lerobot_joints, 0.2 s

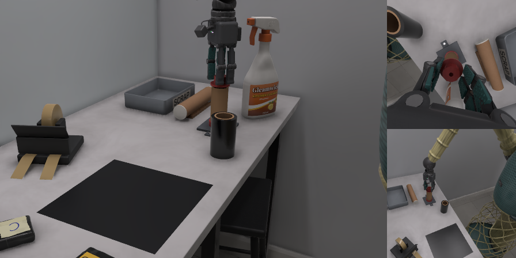R joints 135 -10 9 106 1 -29 119, 709 -74 155, -1 0 -100, 96 -29 -1, 47. Torso joints 706. Base. Camera -91 627 440, 73 -56 -39, -60 -80 2
{"j1.pos": 135.1, "j2.pos": -9.9, "j3.pos": 8.7, "j4.pos": 106.1, "j5.pos": 1.5, "j6.pos": -28.6, "j7.pos": 119.0, "grip.pos": 42, "t1.pos": 706.2, "forward.pos": 0.0, "left.pos": 0.0, "turn_left.pos": 0.0}

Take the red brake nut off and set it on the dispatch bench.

{"j1.pos": 135.7, "j2.pos": -14.8, "j3.pos": 4.8, "j4.pos": 106.1, "j5.pos": 13.9, "j6.pos": -29.4, "j7.pos": 136.3, "grip.pos": 42, "t1.pos": 706.0, "forward.pos": 0.0, "left.pos": 0.0, "turn_left.pos": 0.0}
